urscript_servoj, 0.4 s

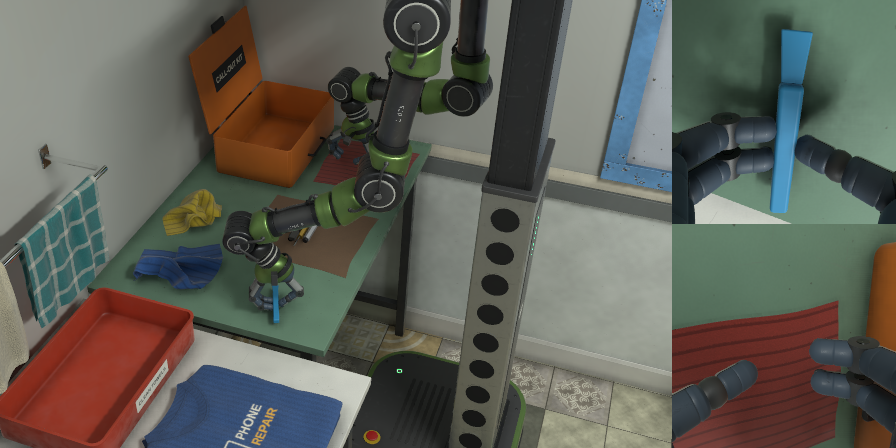R joints 9 -10 94 -4 -108 -10, 381 -269 88, 27 0 -96, 96 1 27, 33, tips 0 -26 129, 12 25 131, -12 25 130. L joints 14 2 65 7 -107 10, 364 277 10, 1 0 -100, -91 -41 -1, 11, tips 0 15 129, 12 -13 130, -12 -13 130. Torso joints 829. Base. Camera -278 1647 1401, 27 -75 -60, -94 -34 1
servoj([0.1568, -0.1712, 1.6377, -0.0695, -1.8797, -0.1696]) # right
rq_move(187) # right
set_thumb([0.000, -0.026, 0.129]) # right
set_index([0.012, 0.025, 0.131]) # right
set_middle([-0.012, 0.025, 0.130]) # right
servoj([0.2378, 0.0416, 1.1421, 0.1210, -1.8634, 0.1767]) # left
rq_move(233) # left
set_thumb([0.000, 0.015, 0.129]) # left
set_index([0.012, -0.013, 0.130]) # left
set_middle([-0.012, -0.013, 0.130]) # left
set_torso([0.829])
set_base([0.000, 0.000, 0.0000])

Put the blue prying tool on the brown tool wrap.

servoj([0.2332, 0.0090, 1.2358, 0.1293, -1.9142, 0.1808]) # left
rq_move(255) # left
set_thumb([0.000, 0.012, 0.127]) # left
set_index([0.012, -0.012, 0.129]) # left
set_middle([-0.012, -0.011, 0.129]) # left
